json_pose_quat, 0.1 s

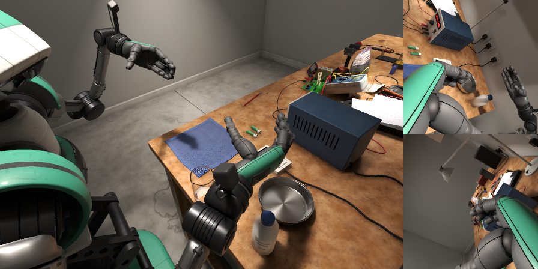R 465 -279 324, 53 83 17, 85 -53 -8, 91, tips 15 -6 124, 21 100 125, 4 101 125, -12 101 122, -28 101 104. L 394 50 359, -29 -94 -18, -93 23 28, 96, tips 15 12 123, 21 -106 124, 4 -106 125, -13 -107 122, -28 -104 102. Camera 197 -520 594, 39 66 -64, 82 -56 -9
{"right": {"position": [0.465, -0.279, 0.324], "rotation": [0.394, -0.579, -0.286, -0.655], "gripper": 0.091, "thumb": [0.015, -0.006, 0.124], "index": [0.021, 0.100, 0.125], "middle": [0.004, 0.101, 0.125], "ring": [-0.012, 0.101, 0.122], "little": [-0.028, 0.101, 0.104]}, "left": {"position": [0.394, 0.050, 0.359], "rotation": [0.562, 0.541, -0.547, 0.303], "gripper": 0.096, "thumb": [0.015, 0.012, 0.123], "index": [0.021, -0.106, 0.124], "middle": [0.004, -0.106, 0.125], "ring": [-0.013, -0.107, 0.122], "little": [-0.028, -0.104, 0.102]}}

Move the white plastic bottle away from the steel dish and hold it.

{"right": {"position": [0.436, -0.317, 0.293], "rotation": [0.371, -0.587, -0.259, -0.671], "middle": [0.004, 0.100, 0.125], "ring": [-0.013, 0.100, 0.122]}}
